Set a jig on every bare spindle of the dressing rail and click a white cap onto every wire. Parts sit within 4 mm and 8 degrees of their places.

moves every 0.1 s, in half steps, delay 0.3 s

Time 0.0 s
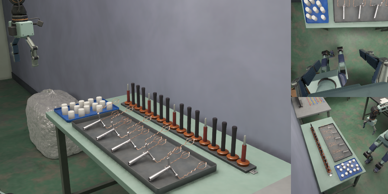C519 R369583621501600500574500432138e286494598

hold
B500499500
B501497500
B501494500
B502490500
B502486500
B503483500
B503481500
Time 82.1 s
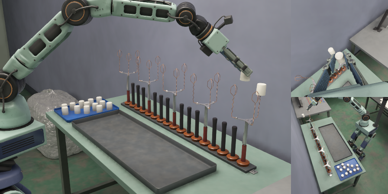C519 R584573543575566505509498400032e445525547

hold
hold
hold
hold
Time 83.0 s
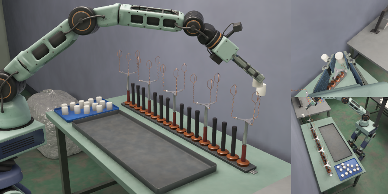C519 R590578537577563504505500400032e449531544

R491542494500500500500
R493534495
R496530497
R498528500
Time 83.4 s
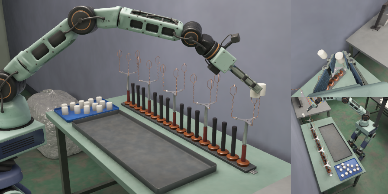C519 R589587536577564503504500400032e449530544

R497532504
R499532506
R499528508
R501516508
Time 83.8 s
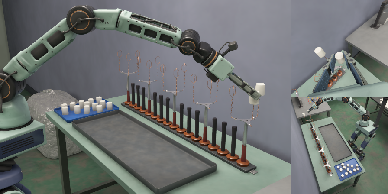C519 R588591535578562503504499400032e448530542

R500502510
R501494508
R500488502
R500488502
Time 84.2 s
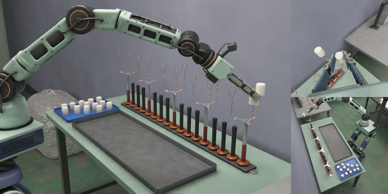C519 R588592535579562502504499400032e448530542

hold
hold
R500498500
hold
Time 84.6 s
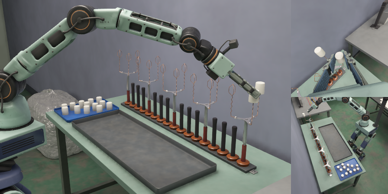C519 R588590536577563503504499400032e448530543

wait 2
R502506502500498500500
R502510502500494500514
R502510502
hold
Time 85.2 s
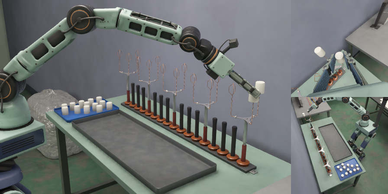C519 R588590536577563503504499400032e448529543

R500500502500500500500
hold
hold
R488486498
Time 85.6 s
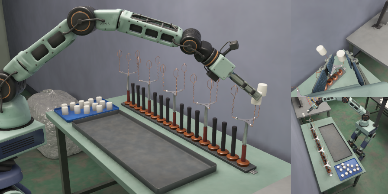C519 R588591536577563505507499400046e449530542

R471470501
R445460515500496500500
R425462534498494502500
R418480551497492504500
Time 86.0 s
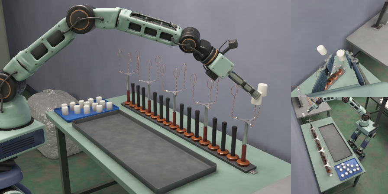C519 R586589536577563504507499400046e448529542

R417500569497488506500
R422516576497488506500
R424522579499488506500
R426528581499486506500
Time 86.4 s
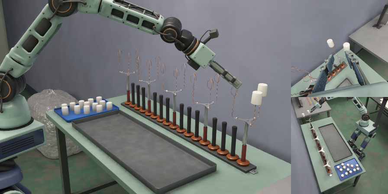C519 R570583545576564508512498401046e435515543

R428528579497486506500
R432528582497486506500
R432532582499486506500
R432534580499486504500
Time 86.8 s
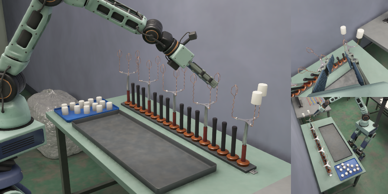C519 R554588562573567514521497402046e424507547

R434532580497486504500
R432534582497486506500
R432534582497486506500
R430532578499486504500
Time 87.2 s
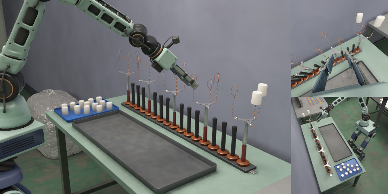C519 R539595581570569520531496405046e417503550

R428530577499486504500
R426532577499486504500
R426530579497484504500
R425528575497484504500
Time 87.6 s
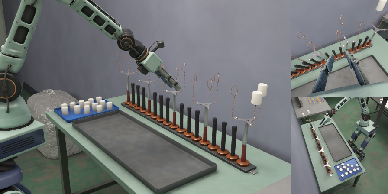C519 R524602598565571526541496409046e412502556

R423528572499484504500
R421528570500482502500
R419526572500482502500
R417524571500482502500
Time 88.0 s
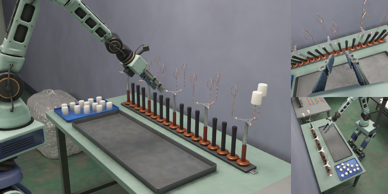C519 R507609616560573532552495414046e407501561

R417524569499482504500
R416522567501482504500
R412522566502480502500
R410520564502480500500
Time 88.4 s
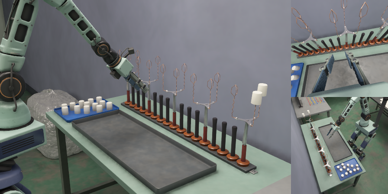C519 R490615631555574540563496422046e404500565

R410520566500480502500
R408520564500480502500
R409518562502480500500e497504516
R407516557502480500500
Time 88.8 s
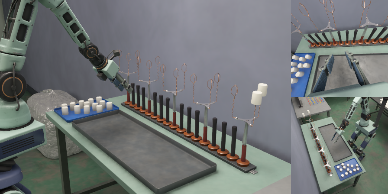C519 R470620646547574548573497432046e401500569

R408514556502478502500
R405514557502478502500
R403514557504478501500
R406514555504478501500
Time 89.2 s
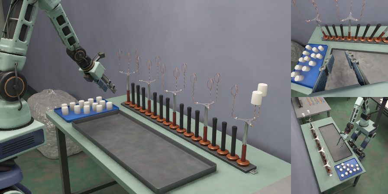C519 R450624660539574555583497444046e399501574

R406516553502478500500
R404518555502478500500
R404520555502478500500
R406522551502480502500
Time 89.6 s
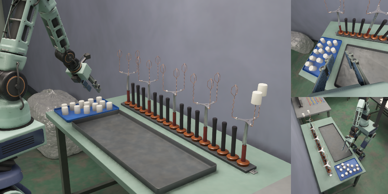C519 R430627672530573562591499458046e397503580

R406526553504478503500
R406530553504478501500
R410536552502480500500
R420548543502482500500
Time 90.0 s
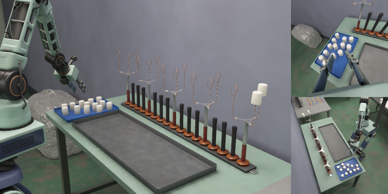C519 R409631684519572566596499473046e394507589

R435558536502486500500
R464550520502492500500
R487536506
R500518498
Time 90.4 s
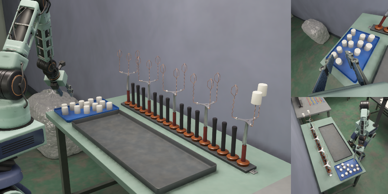C519 R390641695510571569599500487046e393515601

hold
hold
hold
hold
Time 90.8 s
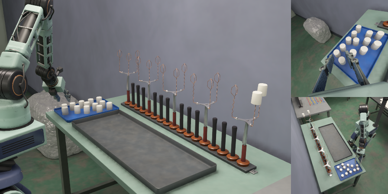C519 R387648697508571570599500489046e394521608

R502514502500498502500
R502528502e524524516
R502540502e522532524
R502544502
R500540502
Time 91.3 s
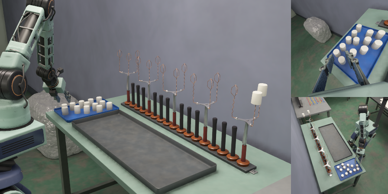C519 R387650697507571570599500490046e395522609

R500532500
R500524498
R500518500
R500510500
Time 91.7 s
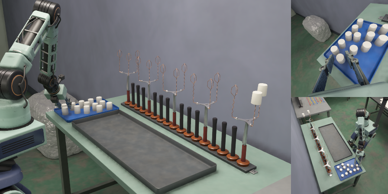C519 R387659697507571570600500490046e399529614

hold
hold
R500498500500500500460
R500500500500500500460
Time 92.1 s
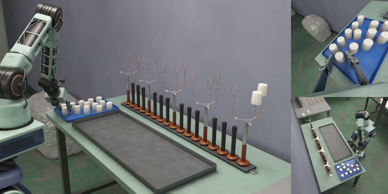C519 R387662697507571570600500490046e400533616

R500500500500500500460
R500500500500500500467
hold
hold
hold
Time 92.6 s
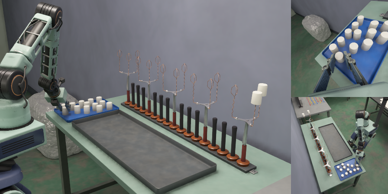C519 R387662697507571570600500490033e400532616

hold
R500480500
R500458500
R507430493
R521412485498504500500
R541414470496508501500
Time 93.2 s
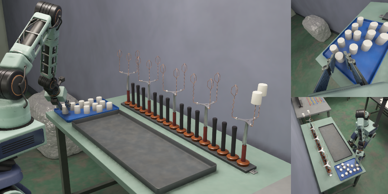C519 R387659697507571570600500490032e400531615

R562428456493512503500
R576442446493514503500
R581450441493514503500
R583458441493514503500
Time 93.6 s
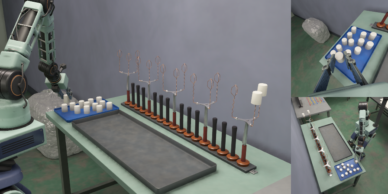C519 R394641692509572569599501486032e396517603

R585464441493516503500
R586468437491516503500
R586468437492516501500
R586470437494516501500
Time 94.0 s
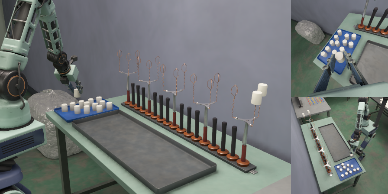C519 R411630679514576564597503476032e398506586

R588472436493516503500
R587474438491516503500
R587474438491516503500
R586472437494516501500
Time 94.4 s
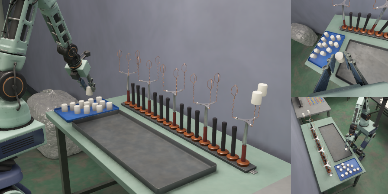C519 R430623665520579558593503464032e399501573

R588472436496518501500
R588472436496518501500
R586472437496516499500
R586470437496518499500
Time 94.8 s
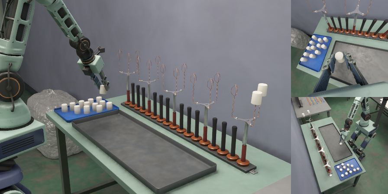C519 R449617650525582551588502453032e399498563

R586470437496518499500
R588470436496518499500
R587470438498520498500
R585470439498520498500
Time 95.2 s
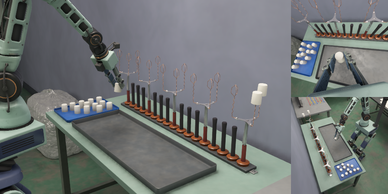C519 R468611636531584545581502441032e399497557

R586470437499520496500
R586468437499518496500
R585468439501518496500
R587468438501520496500
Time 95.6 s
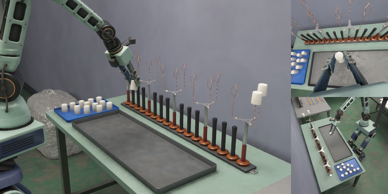C519 R487604622537584539572500430032e400497554

R585468439501522496500
R586466437501522494500
R585468439501520494500
R587466438501520492500
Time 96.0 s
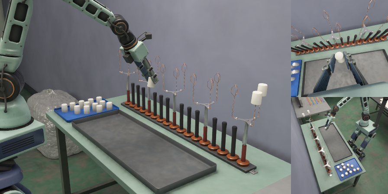C519 R506597608545583533561499421032e403498552

R585466439503522492500
R585464439503522492500
R587466438501520492500
R587468438501520492500
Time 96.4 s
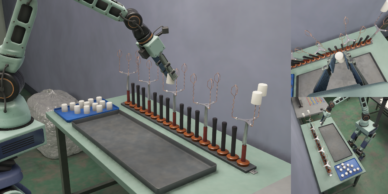C519 R525589594553581526548498412032e409500552

R587468438504522490500
R586468437504522490500
R587468438503522492500
R587472438503522492500
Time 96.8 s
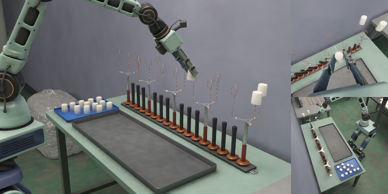C519 R544582580560578519533497406032e417504551

R587476438502522490500
R583486439502522490500
R576494446503520492500
R550510466503512494500
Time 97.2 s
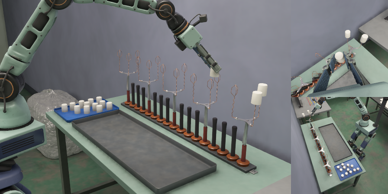C519 R563575566566574510517499401032e428510551

R523518486
R505512497
hold
R500500500500502500500
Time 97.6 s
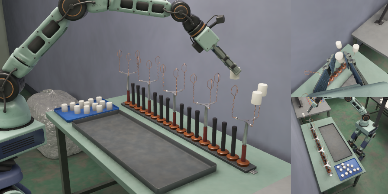C519 R576575556570571504505500400032e439520551

hold
hold
hold
R497514504
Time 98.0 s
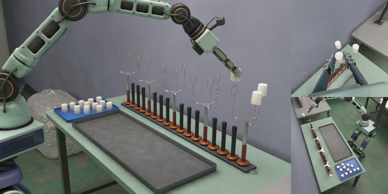C519 R577576555571571503504500400032e440520551

R499528506500498500500
R499538506
R495544503
R491546505
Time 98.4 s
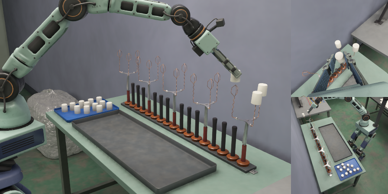C519 R576578556571571503505500400032e440520552

R489542504
R491536503
R496528499
R500524500
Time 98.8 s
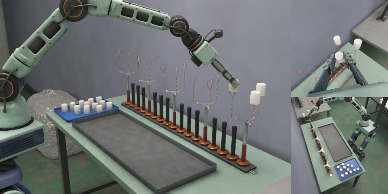C519 R575588557571571504505500400032e440520552

R500530498
R503530496
hold
R503516494
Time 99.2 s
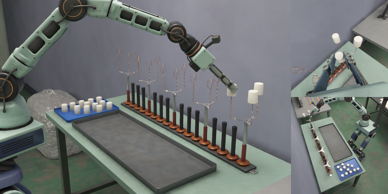C519 R574591557572570504505500400032e440520552

R503502494
R505494495
R503488496
R500488498
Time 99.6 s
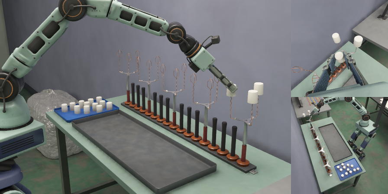C519 R574592557571570504506500400032e440520552

hold
hold
R500498500
hold
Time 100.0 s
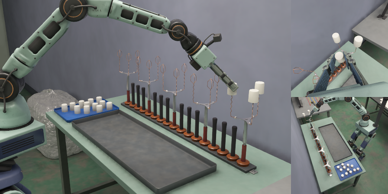C519 R575590557570571504505500400032e440520552

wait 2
R498504500498498500500
R498510500498496500500
hold
R500502498500498500513
R500500500500500500500
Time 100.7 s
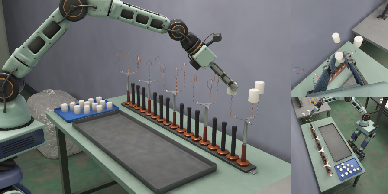C519 R575590557570571504506500400032e440520552

R500500500
hold
hold
hold
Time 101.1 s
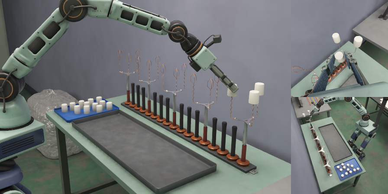C519 R575591557570571505507500400044e440520551

R488484498
R471468501
R447454513500496500500
R428454533500494500500
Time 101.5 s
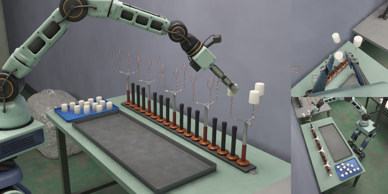C519 R575591557570571505507500400046e440520551

R418470553500492500500
R417494571500488502500
R422510578500486502500
R424514579500484502500
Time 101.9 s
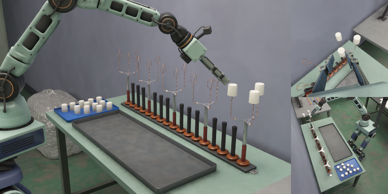C519 R564582560571570506509500400046e430511551

R423518582500484502500
R426522581500484502500
R428524581500482502500
R427526583500480500500
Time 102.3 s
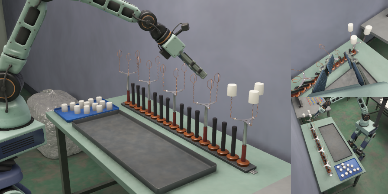C519 R546583577570570513519499402046e416503554

R430526582500482500500
R427528583502482502500
R430526582502482502500
R430528582500480502500
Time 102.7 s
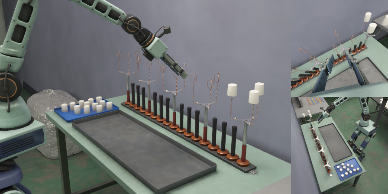C519 R530588595567570522532499405046e408500556

R429528583500480500500
R429528583500480500500
R427528583500480502500
R430528582500480502500
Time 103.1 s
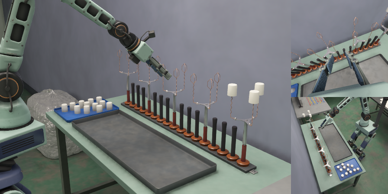C519 R515594613563571532545499411046e403499558

R429528583500480500500
R429528583500480500500
R427526583502480500500
R428528581502480502500
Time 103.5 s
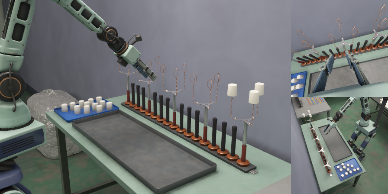C519 R499600632558571540558499419046e401499563

R427528583500480502500
R429526583500480500500
R427528583500480500500
R430528580500480500500
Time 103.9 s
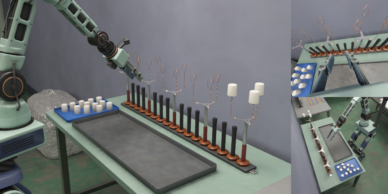C519 R483607650551571549570500428046e400500570

R430528582502480500500
R430526582502482500500
R430528582500484500500
R427528583500484500500
